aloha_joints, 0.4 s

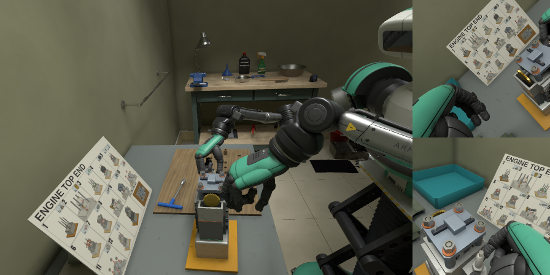R joints 63 22 -47 81 67 -67 25, 586 13 204, -20 43 -88, 91 42 0, 5, tips 15 33 124, 15 62 126, 7 44 74, -10 40 66, -21 39 60. L joints 122 68 -102 112 84 -69 36, 508 248 314, -2 0 -100, -99 17 2, 24, tips 15 -28 124, 24 -66 125, 6 -67 125, -10 -40 66, -21 -39 59. Torso joints 280. Base. Camera 562 617 646, 6 -89 -44, -100 -5 -4
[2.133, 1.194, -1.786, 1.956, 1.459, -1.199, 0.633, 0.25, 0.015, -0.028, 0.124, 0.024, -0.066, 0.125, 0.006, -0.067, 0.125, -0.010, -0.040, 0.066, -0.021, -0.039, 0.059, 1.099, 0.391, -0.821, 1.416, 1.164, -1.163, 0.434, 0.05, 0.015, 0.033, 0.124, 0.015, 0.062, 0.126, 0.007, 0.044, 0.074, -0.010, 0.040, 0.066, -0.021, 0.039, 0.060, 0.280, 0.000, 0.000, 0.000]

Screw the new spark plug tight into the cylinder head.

[2.132, 1.193, -1.786, 1.955, 1.459, -1.199, 0.632, 0.25, 0.015, -0.027, 0.124, 0.024, -0.066, 0.125, 0.006, -0.067, 0.125, -0.010, -0.041, 0.066, -0.021, -0.039, 0.059, 1.031, 0.386, -0.907, 1.711, 0.530, -1.347, 1.367, 0.00, 0.016, 0.041, 0.122, 0.016, 0.053, 0.123, 0.007, 0.044, 0.072, -0.010, 0.040, 0.064, -0.021, 0.039, 0.058, 0.280, 0.000, 0.000, 0.000]
